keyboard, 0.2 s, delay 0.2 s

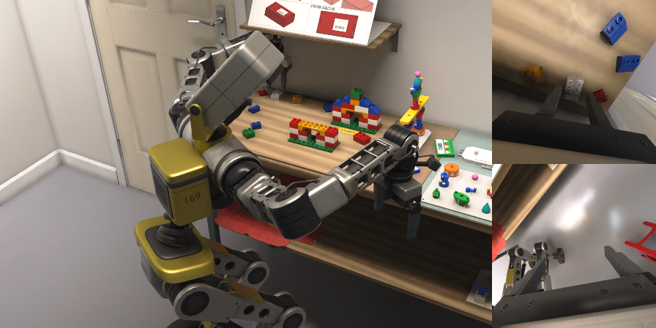R 274 915 1119, 0 100 0, 45 0 -89, 110. L 33 1021 2044, 0 100 0, -91 0 40, 46. Base. Camera 1074, -4 55 83, 100 8 0

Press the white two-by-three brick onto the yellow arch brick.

L> f9
